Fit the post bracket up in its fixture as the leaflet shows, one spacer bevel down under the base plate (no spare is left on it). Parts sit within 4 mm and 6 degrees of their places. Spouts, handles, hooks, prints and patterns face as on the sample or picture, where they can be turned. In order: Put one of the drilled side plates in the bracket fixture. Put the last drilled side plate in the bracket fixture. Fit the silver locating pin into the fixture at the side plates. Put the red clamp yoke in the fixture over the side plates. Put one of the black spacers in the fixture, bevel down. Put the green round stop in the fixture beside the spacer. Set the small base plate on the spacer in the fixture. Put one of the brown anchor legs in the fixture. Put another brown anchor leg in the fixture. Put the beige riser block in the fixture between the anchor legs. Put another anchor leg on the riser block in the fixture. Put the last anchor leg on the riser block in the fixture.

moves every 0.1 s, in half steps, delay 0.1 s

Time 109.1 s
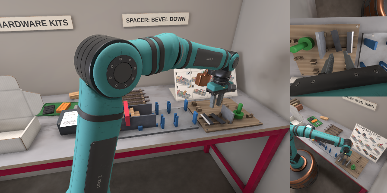C529 R588614416500600500407500463031

R499548501
R497552500
R497550500
R499540499
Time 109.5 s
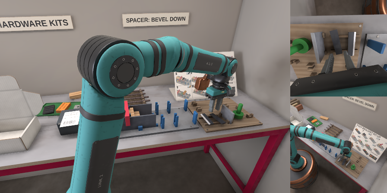C529 R588621417500600500407500463031

R499530499
R499516499
hold
hold
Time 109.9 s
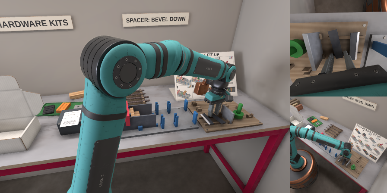C529 R588627417500600500407500463031

hold
R499498499500500500469
hold
hold
